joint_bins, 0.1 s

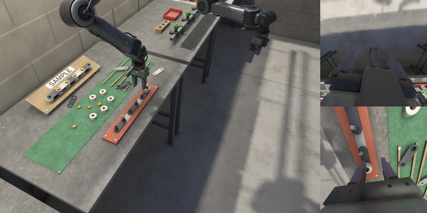R joints 21 68 -94 117 -25 -46 5, 130 -305 918, 0 -1 -100, -97 -26 0, 45. L joints 17 -2 -7 84 0 -101 7, 526 185 1041, 0 0 -100, 0 -100 0, 94. Torso joints 685. Base. Camera 832 -974 1726, -45 54 -71, 76 65 2

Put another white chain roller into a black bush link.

123 136 124 125 143 136 116 122 128 128 128 128 128 128 128 255 128 128 128 128
